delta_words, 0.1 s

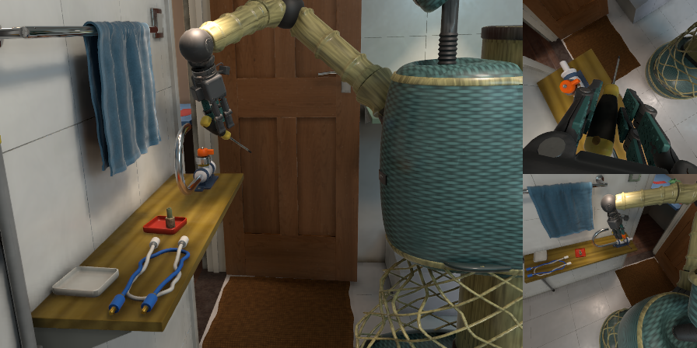R -124 248 1427, 18 92 36, 58 19 -79, 34. Base. Camera 457, -1 27 96, 100 4 0

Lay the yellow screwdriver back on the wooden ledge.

R right 4 down 18 near 20 tipaway 10 ccw 13 tipright 8 close 34 B500500500
